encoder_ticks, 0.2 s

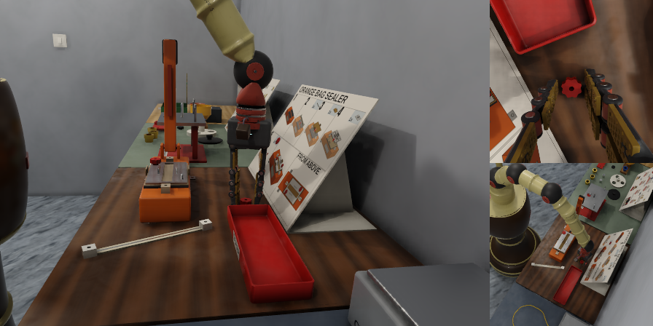R joints 27 46 30 69 0 35 -77, 626 -297 24, 0 0 -100, -78 63 0, 36. Torso joints 259. Base. Camera 242 -908 312, 50 82 -28, 86 -51 5
2350,2571,2391,2829,2048,2447,1167,36,259,0,0,2048

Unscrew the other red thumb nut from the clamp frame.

2350,2550,2389,2841,2048,2458,1167,36,259,0,0,2048
